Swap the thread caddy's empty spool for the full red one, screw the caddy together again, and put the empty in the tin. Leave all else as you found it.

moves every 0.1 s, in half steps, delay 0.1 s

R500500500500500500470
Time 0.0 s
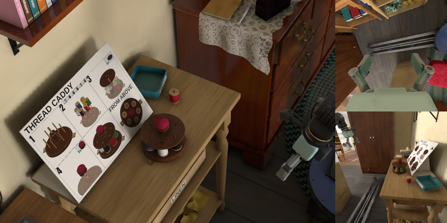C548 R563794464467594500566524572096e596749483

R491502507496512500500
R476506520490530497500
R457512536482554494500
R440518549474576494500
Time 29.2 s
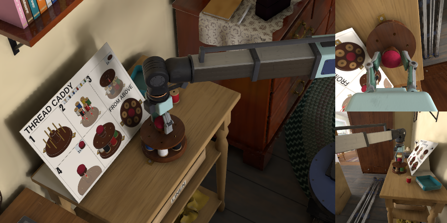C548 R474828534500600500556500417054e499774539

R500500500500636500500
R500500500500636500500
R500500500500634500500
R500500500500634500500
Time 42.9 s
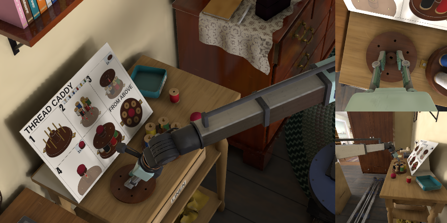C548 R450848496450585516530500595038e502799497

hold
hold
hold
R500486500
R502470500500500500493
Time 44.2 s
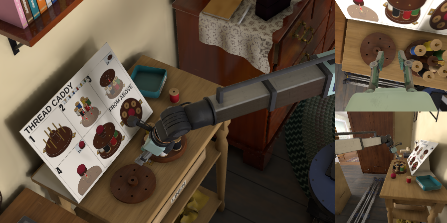C548 R464829510452586518534500594037e516781511

R577452585498508498500
R575452585498508498500
R577458585500508498500
R575470583500508498500
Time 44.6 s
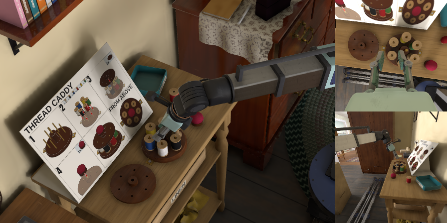C548 R477821526454587519539501592037e529773524

R562504568500508498500
R546536550500506498500
R524548528500504498500
R511542513500504498500
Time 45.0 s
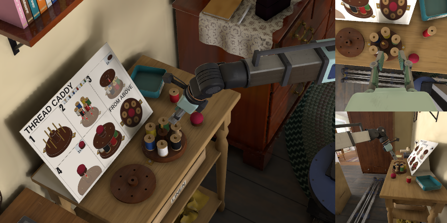C548 R488822537456587521543500591037e537776533

R504524504
R500512500
hold
hold
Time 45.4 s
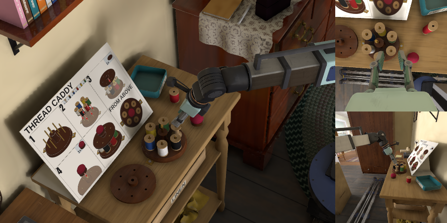C548 R489826538456587521544500590037e537779533

hold
R494514503
R485528507
R479544510
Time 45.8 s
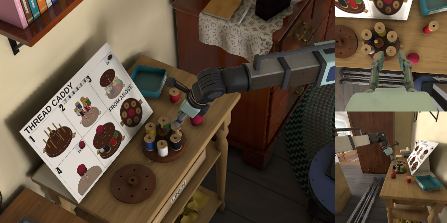C548 R488828539457587521544500590037e536781533

R479548510
R487542507
R494530503
R498518500
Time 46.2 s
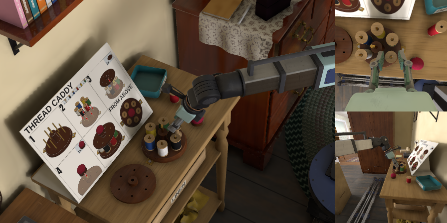C548 R485836540457588521544500590037e534787534

R500512500
hold
hold
hold
R500502500500500500463
